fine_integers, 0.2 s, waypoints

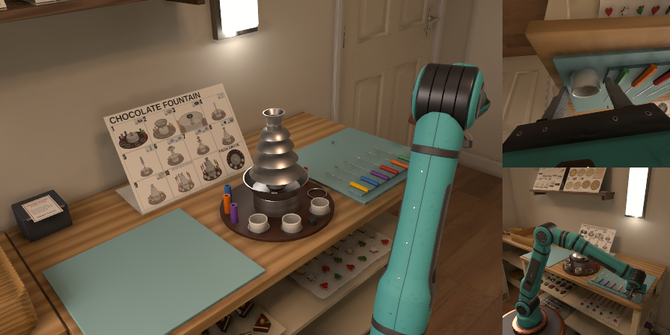R 271 -728 39, 57 0 -82, 0 100 0, 67. Camera -136 676 729, 56 -69 -47, -79 -61 -5
27085,-72758,3904,9,25346,-11,6679

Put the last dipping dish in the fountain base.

27074,-72767,3911,4,25314,-20,6679
